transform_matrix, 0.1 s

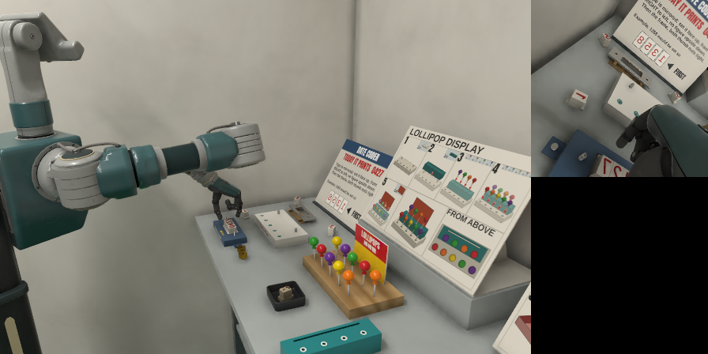R 556 -47 859, -1 1 -100, 84 -54 -2, 26, tips 15 18 124, 15 76 126, 6 44 74, -10 41 65, -22 40 59. Base. Camera -280 -936 1377, 72 62 -31, 65 -76 -4
matrix: 0.539 0.842 -0.014 0.556 0.842 -0.539 0.007 -0.047 -0.002 -0.016 -1.000 0.859; gripper: 0.026; thumb: 0.015 0.018 0.124; index: 0.015 0.076 0.126; middle: 0.006 0.044 0.074; ring: -0.010 0.041 0.065; little: -0.022 0.040 0.059
base: 0.000 0.000 0.000

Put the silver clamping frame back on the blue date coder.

matrix: 0.543 0.840 -0.009 0.575 0.840 -0.543 0.013 -0.056 0.006 -0.015 -1.000 0.889; index: 0.015 0.076 0.125; ring: -0.010 0.041 0.066; little: -0.021 0.040 0.060
